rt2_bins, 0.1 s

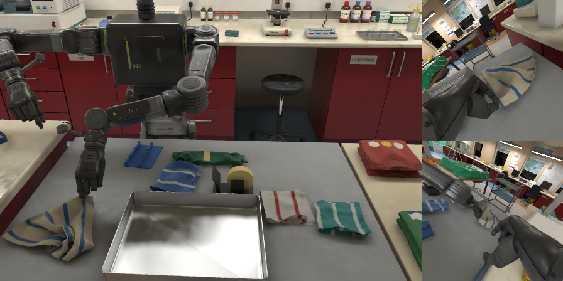R 404 -292 996, 5 35 -94, 93 34 17, 28, tips 15 17 125, 15 76 126, 6 44 75, -9 40 66, -21 39 60. L 582 -117 847, 14 -12 -98, -99 -10 -13, 0, tips 16 -40 124, 18 -55 125, 6 -45 62, -10 -43 56, -22 -42 51. Base. Camera 1400 282 1520, -86 -3 -51, -3 100 0

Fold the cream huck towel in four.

0 128 128 128 128 128 128 182 128 128 128 128 128 128 128 128 128 128 128 128 128 128 128 128 128 128 128 128 128 255 128 128 128 128 128 128 128 128 128 128 128 128 128 128 128 128 128 128
